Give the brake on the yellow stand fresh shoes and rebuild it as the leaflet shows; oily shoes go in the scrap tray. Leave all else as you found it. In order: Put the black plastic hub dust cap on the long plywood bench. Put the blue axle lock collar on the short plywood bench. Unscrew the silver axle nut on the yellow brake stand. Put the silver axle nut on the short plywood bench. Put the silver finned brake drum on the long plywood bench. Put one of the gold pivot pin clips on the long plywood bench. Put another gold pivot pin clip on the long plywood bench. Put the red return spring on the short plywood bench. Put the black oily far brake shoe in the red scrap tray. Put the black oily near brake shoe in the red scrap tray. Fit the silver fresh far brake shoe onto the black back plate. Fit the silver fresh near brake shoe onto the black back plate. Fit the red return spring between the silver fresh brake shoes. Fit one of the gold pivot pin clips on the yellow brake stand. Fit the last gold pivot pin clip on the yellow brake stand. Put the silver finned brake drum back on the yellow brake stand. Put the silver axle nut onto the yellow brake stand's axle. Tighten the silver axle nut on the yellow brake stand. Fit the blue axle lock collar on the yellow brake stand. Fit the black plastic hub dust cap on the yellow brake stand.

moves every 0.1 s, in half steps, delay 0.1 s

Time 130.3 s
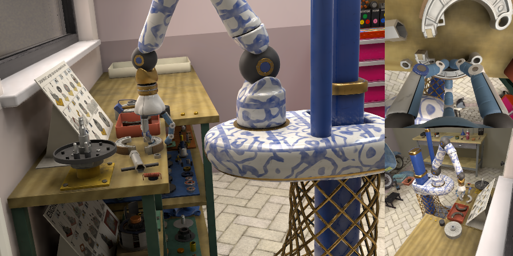C516 R463601569500600500534500594023t500492647i507505647m464520646e506471555

hold
Rt500502500i498498500m502499500
R506498501t500504500i497497500m504498500
R508500501m504498500
R506500501i497497499m504498500
Rm504498500
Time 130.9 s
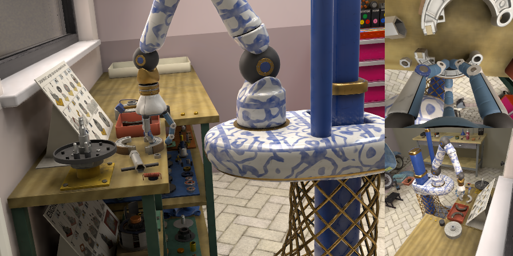C516 R464601569500600500534500594018t500493648i506505648m468519646e507470555

Rm504498500
Rm504498500
Rm504498500
Rm504498500
Rt500511494i487491491m512493496
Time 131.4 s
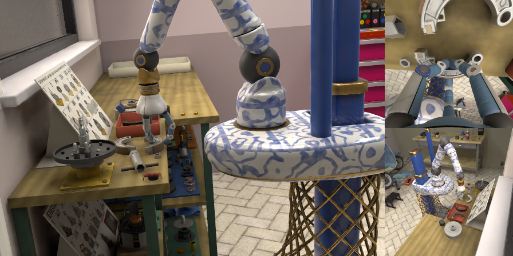C516 R464601569500600500534500594015t500493648i506505648m472516647e507470555

Rt500520487i475484480m523486489
Rt500527481i467480469m532481481
Ri468480470
R500494500
R500468500500494500500
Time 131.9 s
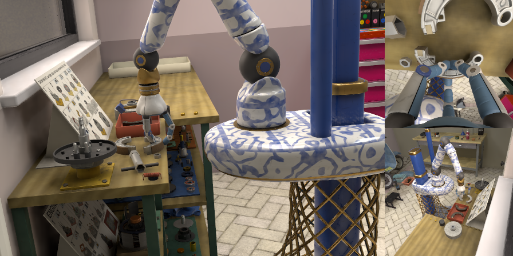C516 R464601569500600500534500594010t500496646i504505647m474513645e507470555

R496438495500482500500
R483412480500454500500
R467398465500426500500
R455402451499406498500
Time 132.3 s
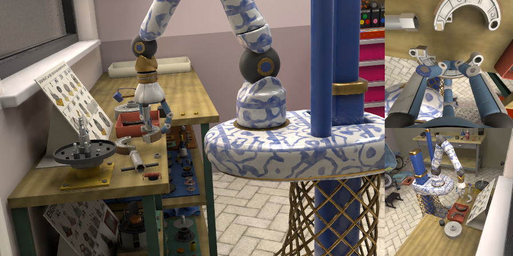C516 R462586566499600500511500599010t500496646i504505647m473513645e520465556

R449414446499400498500
R443426442500398500500
R445432441500398500500
R446442443499398498500
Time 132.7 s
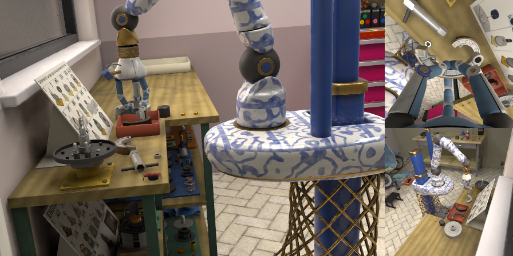C516 R451568554500600500440499580010t500496646i504505647m473513645e521465554

R446448443499400498500
R444454439500400500500
R441456436500398500500
R439464436500400500500
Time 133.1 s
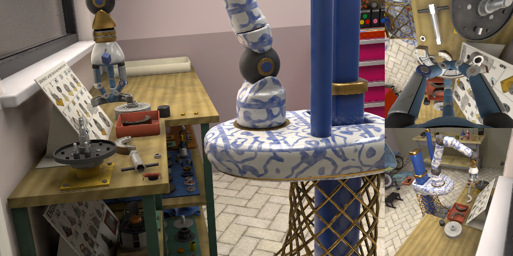C516 R439557541500600501402500517010t500496646i504505647m473513645e513468552

R435472431498398501500
R430490424498398501500
R430510424500400500500
R441546436500406500500
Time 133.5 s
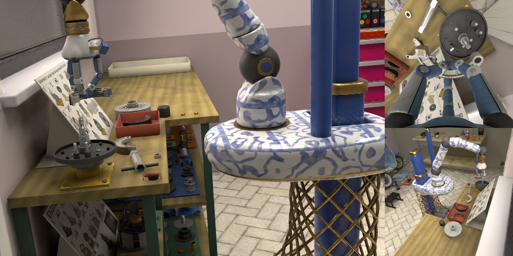C516 R424553526500600500417500444010t500496646i504505647m473513645e498475548

R456576453500416500500
R476578473498442501500
R492564489498466501500
R500534500
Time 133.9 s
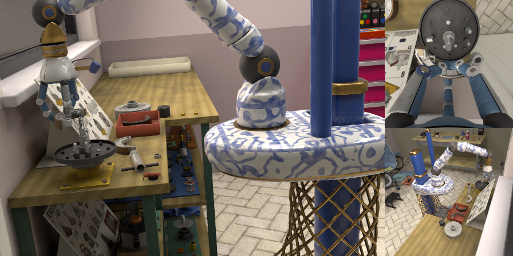C516 R416567517501600500457500410010t500496646i504505647m473513645e488483546

R502512503
hold
R501498502500500500500
hold
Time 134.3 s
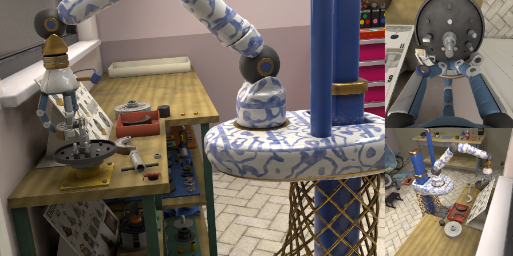C516 R416570517500600500460500408010t500496646i504505647m473513645e488483546

R500500500500498500500
R500510500499490496500
R500518500500484493500
R500514500501488494500
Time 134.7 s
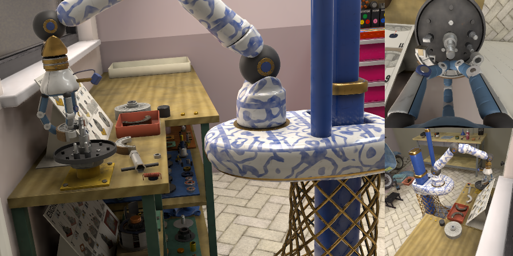C516 R416573517503600500466501406010t500496646i504505647m473513645e486485546

R502504499500496497500
hold
hold
hold
R500502500
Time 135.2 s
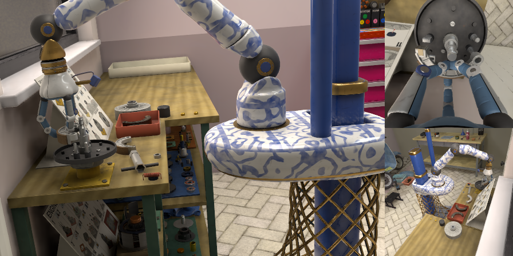C516 R416573517504600500468502405010t500496646i504505647m473513645e486486546

R500508500
R500510500
R501510502
R501510502
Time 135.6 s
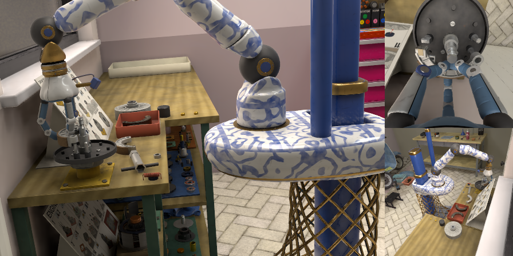C516 R416575517504600500467502405010t500496646i504505647m473513645e485486546

R500508500
R500508500
R500510500
R500510500
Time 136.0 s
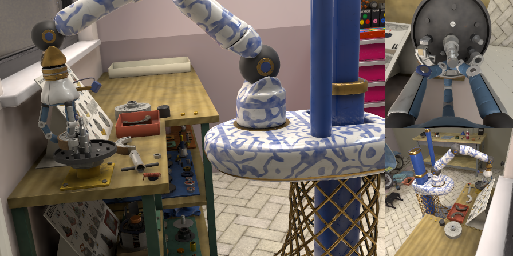C516 R416578517504600500467502405010t500496646i504505647m473513645e484487546

R500510500
R500508500
R500508500
R502508499
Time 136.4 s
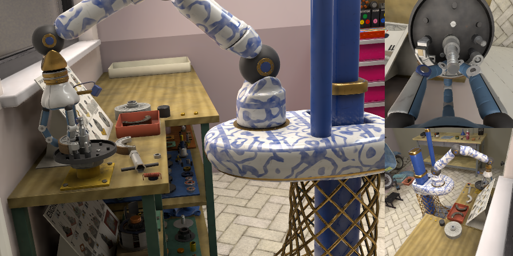C516 R416580517504600500467502405010t500496646i504505647m473513645e484488546

R501510502
R501510502
R500510500
R500498500
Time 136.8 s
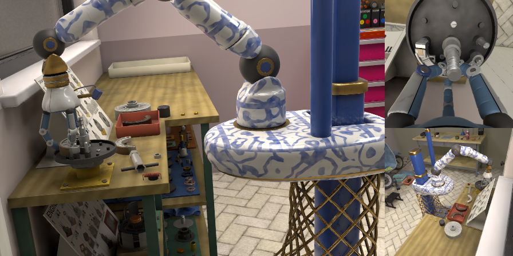C516 R416582517504600500467501405010t500496646i504505647m473513645e483488546

hold
Rm531484483
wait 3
Rt500521485i472481474m527486486
R502500499t500496501i503499500m490506500
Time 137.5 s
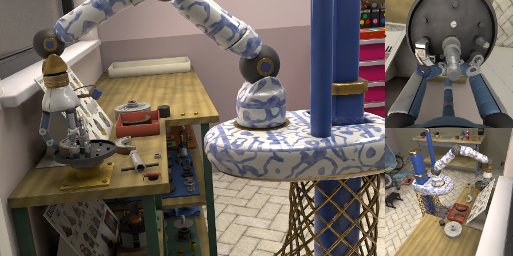C516 R416582517504600500467502405010t500496646i504505647m473513645e483488546

hold
Rm491506499
Rt500499500m493504500
Rm500501501
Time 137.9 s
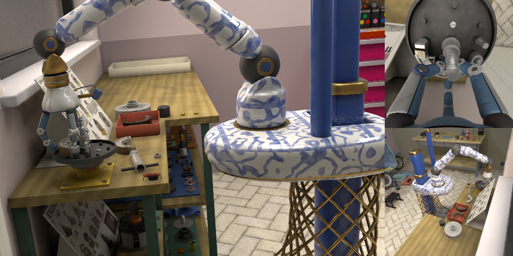C516 R416582517504600500467502405022t500492647i507505647m464519645e483488545

Rm503500501
Rm504499501
hold
hold
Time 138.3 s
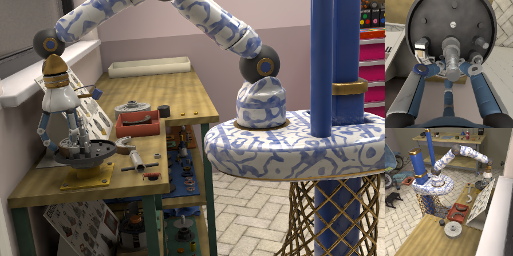C516 R416582517504600500467502405021t500492647i507505647m467518646e483488545

R506500501
R511500502
R514498502
R511498502
R507500500m503500500
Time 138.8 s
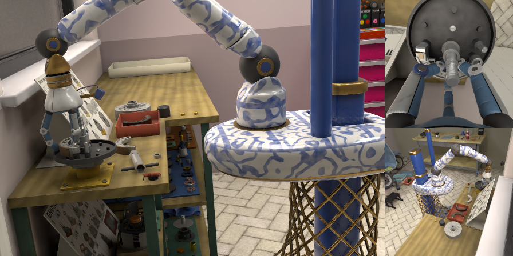C516 R418582517504600500467501405022t500492647i507505647m465519647e485486546

Rm506499500
R497500500m510498500
R494498499m513496499
R496490501m514495498
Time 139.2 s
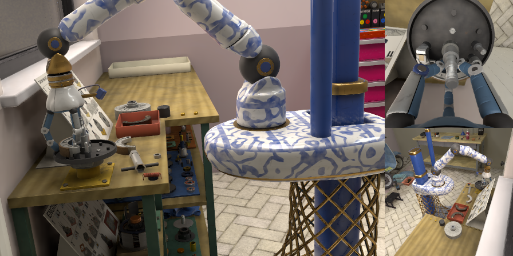C516 R418582517504600500467501406021t500492647i507505647m466520647e485487546

R500480500m513495497
R502468499m510496496
R503462498m507496497
R504472499m504496497
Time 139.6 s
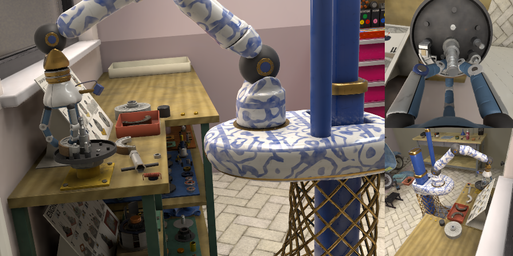C516 R417577517504600500467502406018t500492647i507505647m471518646e486485546

Rm496500500
Rm493503502
Rm494503502
R500494500m496502501
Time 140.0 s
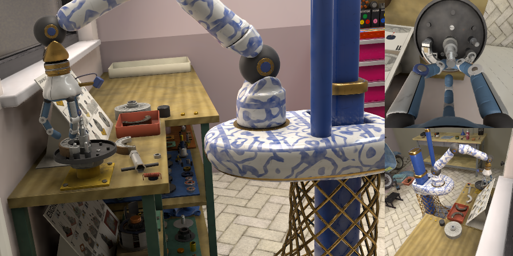C516 R418574517504600500467502405018t500492647i507505647m471517646e486485546

R500470500
R502444506
R513434532
R529442563498498501500
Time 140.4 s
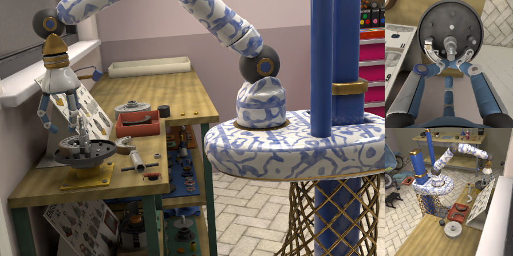C516 R418566518504600500468501405020t500492647i507505647m468518646e490481548

R541478591498496501500
R546518605501496502500
R546546608501496502500
R547560606
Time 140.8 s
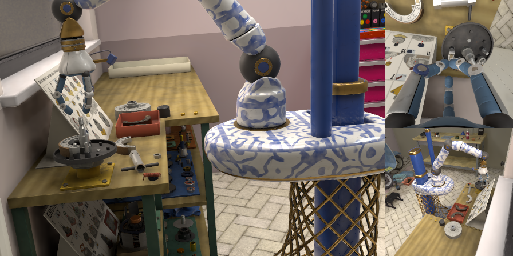C516 R427565538502600500470501405020t500492647i507505647m468518646e501473557

R545568600501496502500
R542572593501496502500
R539578585501496502500
R534578574
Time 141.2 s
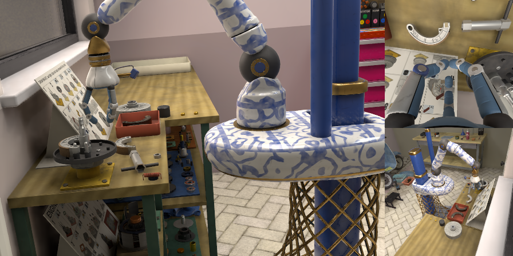C516 R437580559501600500473500404020t500492647i507505647m468518646e503472563

R521568546
R511554522
R505532506
hold
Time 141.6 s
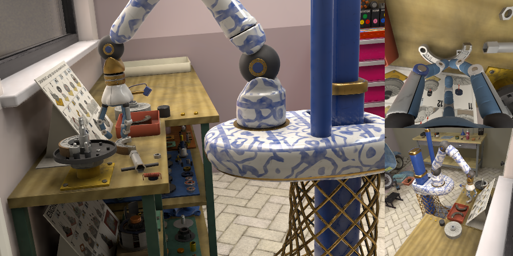C516 R441594568501600500473500404020t500492647i507505647m468518646e499475566

hold
hold
hold
R496508505498494501500
R493518510498488501500
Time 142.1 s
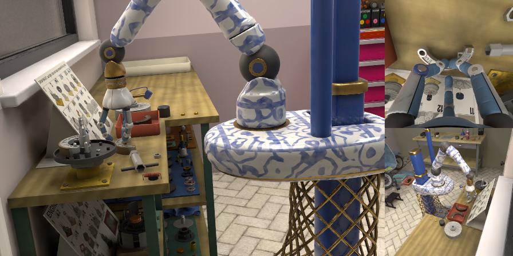C516 R441594568500600500474500403020t500492647i507505647m468518646e499475567

R496524508500490500500
R500524503
R500520500
R500516500
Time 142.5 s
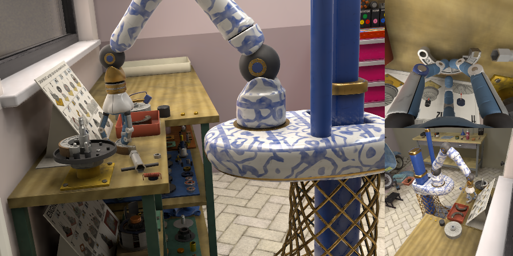C516 R440599569500600500479500402020t500492647i507505647m468518646e495478568

R500508500
hold
hold
R497500500t500504499i496497499m504498500
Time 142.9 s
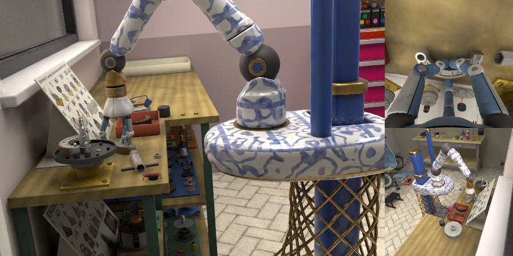C516 R440601569500600500479500402020t500492647i507505647m468518646e495478568

R496500498t500504499
R497500500t500504500
Rm504498500
hold
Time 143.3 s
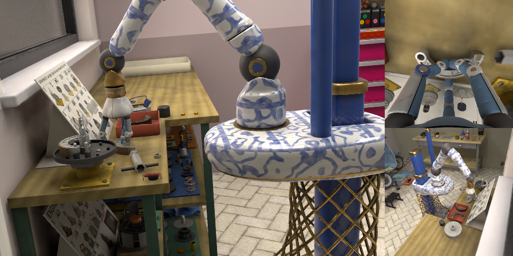C516 R439601569500600500479500402016t500494648i506505648m471517646e494478568

Rt500506497i492494495m506497499
Rt500516490i480487485m518489493
Rt500525483i470481473m529483484
Rt500526481i468480469m531482481
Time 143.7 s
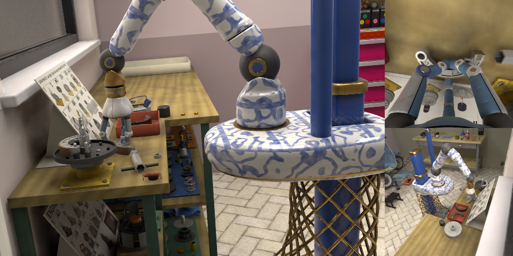C516 R439601569500600500479500402011t500496646i505505647m474515646e494478568

Rm531482482
hold
Ri469479470
R500494500500502500500
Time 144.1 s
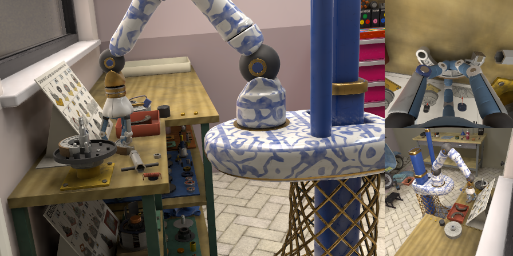C516 R439601569500600500479500402010t500496646i504505647m474514645e494478568

R499468498500512500500
R499438496500526500500
R500424483500558500500
R498426470500588500500
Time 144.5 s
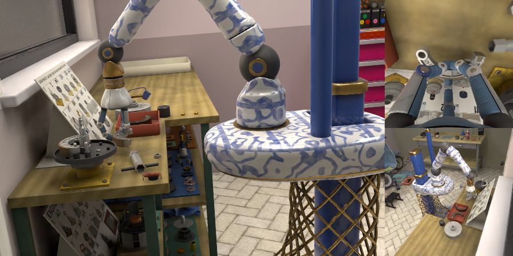C516 R439590568500600500458500409010t500496646i504505647m474514645e500474565

R495434459500602500500
R496444456500602500500
R496454454500604500500
R496462451500604500500
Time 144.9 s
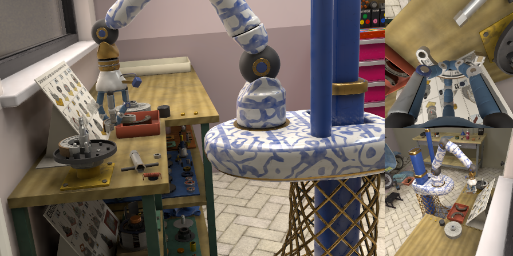C516 R438578558500600500407500464010t500496646i504505647m474514645e506470557

R495466449500604500500
R495470449500602500500
R497472448498604501500
R497474448498604501500
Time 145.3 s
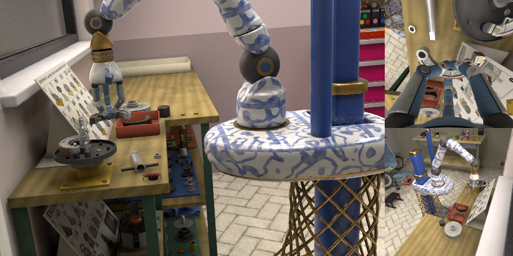C516 R437571547500600500408500539010t500496646i504505647m474514645e509470552

R495474445500604500500
R493478443500604500500
R494480440501604502500
R496482436501604502500
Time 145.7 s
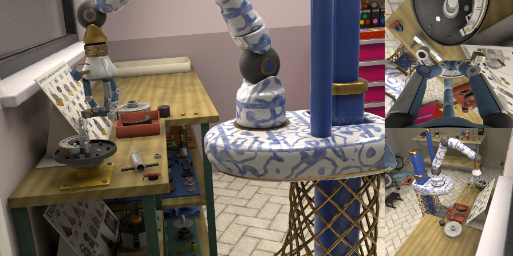C516 R436566535500600500462500593010t500496646i504505647m474514645e509470545

R496490429498604501500
R493498426498602501500
R495518445500576500500
R497534465500550500500
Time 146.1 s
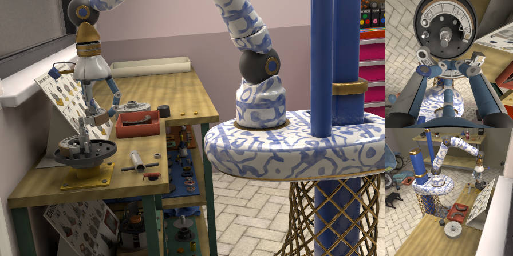C516 R435567520500600500530500595010t500496646i504505647m474514645e508472538

R499526486498524501500
hold
hold
hold
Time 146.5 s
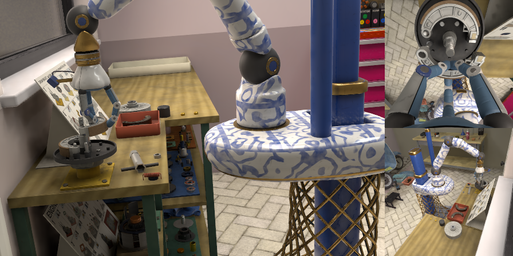C516 R435570519500600500540500592010t500496646i504505647m474514645e507473536

R499512498504490502500
R500522497506482505500
R500516497
R500504500502496503500
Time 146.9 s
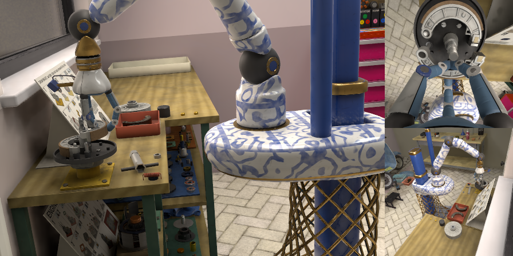C516 R435574518498600502533499594010t500496646i504505647m474514645e506474535

hold
hold
hold
R501502502
R501508502
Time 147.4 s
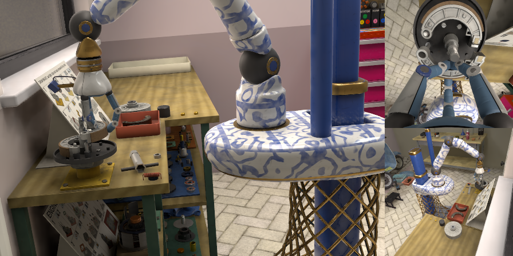C516 R435574518497600503533498595010t500496646i504505647m474514645e507474535

R500510500
R500510500
R500510500
R500508500
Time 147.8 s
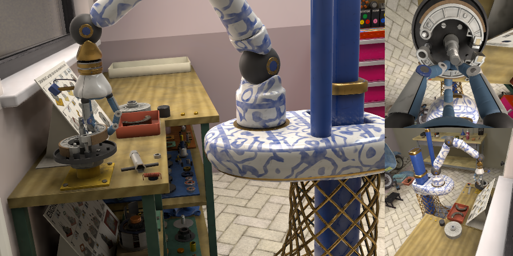C516 R435576518497600503533498595010t500496646i504505647m474514645e506474534

R500508500
R500510500
R500510500
R500510500
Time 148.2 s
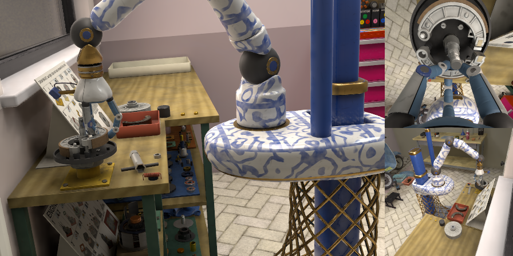C516 R435578518497600503533498595010t500496646i504505647m474514645e505475534

R501510502
R501510502
R500508500
R500508500
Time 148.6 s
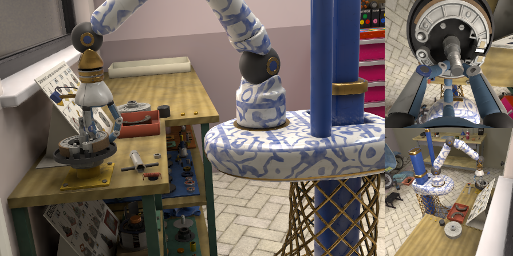C516 R435581518497600503533498595010t500496646i504505647m474514645e504476533

R500508500
R500510500
R500510500
R500498500
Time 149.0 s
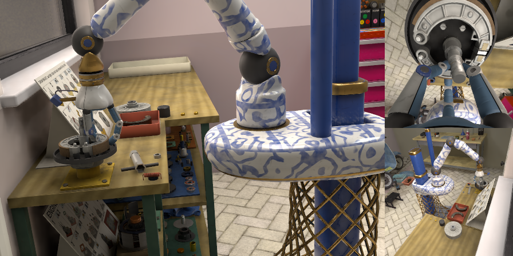C516 R435582518497600503533499595010t500497646i504505647m474514645e503476533

hold
hold
hold
hold
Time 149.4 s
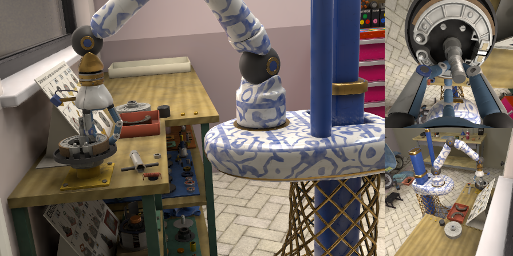C516 R435582518497600503533498595010t500497646i504505647m474514645e503476533

hold
R501500502t500503497i488490490m509496496
Rt500495501i503499500m490506500
hold
Rm490507500
